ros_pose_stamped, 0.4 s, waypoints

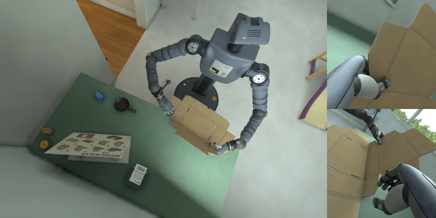R 480 -186 901, 10 24 -97, 39 88 26, 26, tips 15 27 124, 21 67 126, 4 67 125, -13 68 121, -28 70 109. L 577 156 871, -1 -95 -31, -100 1 0, 0, tips 22 -43 122, 21 -55 127, 4 -49 124, -12 -47 119, -27 -48 108. Base. Camera 800 -135 1981, -27 -8 -96, -45 89 5
right_pose: {position: {x: 0.4797, y: -0.1864, z: 0.9013}, orientation: {x: 0.204, y: 0.970, z: 0.128, w: 0.023}}
right_gripper: {position: 0.0256}
right_thumb: {thumb_x: 0.0153, thumb_y: 0.0266, thumb_z: 0.1244}
right_index: {index_x: 0.0213, index_y: 0.0673, index_z: 0.1256}
right_middle: {middle_x: 0.0044, middle_y: 0.0671, middle_z: 0.1253}
right_ring: {ring_x: -0.0126, ring_y: 0.0681, ring_z: 0.1215}
right_little: {little_x: -0.0277, little_y: 0.0701, little_z: 0.1094}
left_pose: {position: {x: 0.5775, y: 0.1555, z: 0.8707}, orientation: {x: 0.569, y: -0.576, z: 0.412, w: 0.418}}
left_gripper: {position: 0.0000}
left_thumb: {thumb_x: 0.0224, thumb_y: -0.0434, thumb_z: 0.1224}
left_index: {index_x: 0.0215, index_y: -0.0546, index_z: 0.1266}
left_middle: {middle_x: 0.0042, middle_y: -0.0489, middle_z: 0.1243}
left_ring: {ring_x: -0.0121, ring_y: -0.0471, ring_z: 0.1191}
left_little: {little_x: -0.0269, little_y: -0.0485, little_z: 0.1084}
base: {forward: 0.0000, left: 0.0000, turn_left: 0.000}

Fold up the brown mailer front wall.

right_pose: {position: {x: 0.4899, y: -0.1544, z: 0.8874}, orientation: {x: 0.211, y: 0.973, z: 0.092, w: 0.019}}
right_gripper: {position: 0.0260}
right_thumb: {thumb_x: 0.0153, thumb_y: 0.0262, thumb_z: 0.1247}
right_index: {index_x: 0.0213, index_y: 0.0672, index_z: 0.1256}
right_ring: {ring_x: -0.0126, ring_y: 0.0684, ring_z: 0.1215}
right_little: {little_x: -0.0276, little_y: 0.0694, little_z: 0.1095}
left_pose: {position: {x: 0.5920, y: 0.1562, z: 0.8726}, orientation: {x: 0.611, y: -0.525, z: 0.337, w: 0.488}}
left_thumb: {thumb_x: 0.0210, thumb_y: -0.0751, thumb_z: 0.1035}
left_index: {index_x: 0.0188, index_y: -0.0286, index_z: 0.1142}
left_middle: {middle_x: 0.0051, middle_y: -0.0410, middle_z: 0.1190}
left_ring: {ring_x: -0.0120, ring_y: -0.0476, ring_z: 0.1194}
left_little: {little_x: -0.0269, little_y: -0.0484, little_z: 0.1084}
